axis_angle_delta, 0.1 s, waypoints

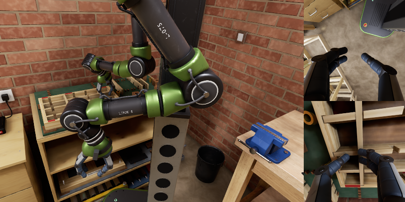R 250 -395 930, -4 -4 -100, 82 57 -6, 20, tips 0 -20 145, 12 16 145, -12 17 145. L 132 231 969, 21 3 -98, -97 -15 -21, 32, tips 0 25 145, 12 -24 146, -12 -24 146. Base. Camera -56 673 1513, 1 -87 -49, -100 -6 7

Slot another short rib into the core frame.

right position: -0.2 -0.2 0.0; rotation: 0.98 0.18 -0.02 0.9; gripper: 2.6; thumb: 0.0 0.0 0.0; index: 0.0 0.8 0.4; middle: 0.0 0.5 0.4
left position: 0.1 -0.2 0.1; rotation: 0.97 0.25 0.07 0.4; thumb: 0.0 0.0 0.0; index: 0.0 0.0 0.0; middle: 0.0 0.0 0.0
base: 0.0 0.0 0.0
